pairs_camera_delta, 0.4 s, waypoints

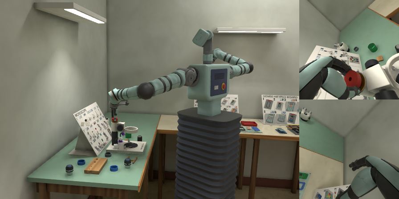R 484 -234 2238, -2 98 18, -78 -13 61, 81, tips 13 -10 103, 18 89 104, 3 90 105. L -235 133 1688, -2 99 16, 31 16 -94, 29, tips 12 -19 104, 20 -61 105, 5 -60 105. Base. Camera 631, 2 -98 -17

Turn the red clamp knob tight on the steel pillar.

R: position x=+0 y=+0 z=-1 thumb thumb_x=+0 thumb_y=+0 thumb_z=+0 index index_x=+0 index_y=+0 index_z=+0 middle middle_x=+0 middle_y=+0 middle_z=+0 | L: position x=+1 y=+0 z=+2 rotation rx=-0.4 ry=+52.7 rz=+8.9 grip=-15 thumb thumb_x=+4 thumb_y=-35 thumb_z=-15 index index_x=-3 index_y=+21 index_z=-7 middle middle_x=+0 middle_y=+19 middle_z=-8 | base forward=+0 left=+0 turn_left=+0.0
